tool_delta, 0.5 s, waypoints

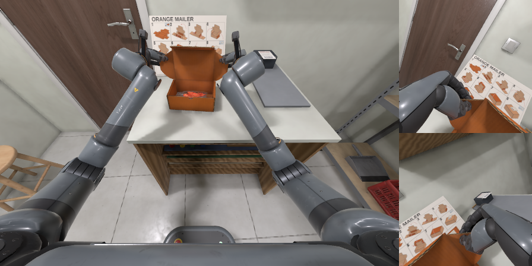R 102 241 605, -60 37 71, 76 -1 65, 0, tips 16 38 122, 24 51 123, 6 52 124, -13 55 121. L -151 241 621, 66 39 65, 70 2 -72, 0, tips 17 -39 122, 24 -52 124, 6 -53 124, -13 -55 120. Base. Head 0 50. Camera 1225, 0 77 64, 100 0 0

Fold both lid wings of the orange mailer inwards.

R502466506484500506501t504527487i499484492m500489494r500495498 L502534507515501493500t504473487i499516492m500510495r500503499 B500500500 E499500
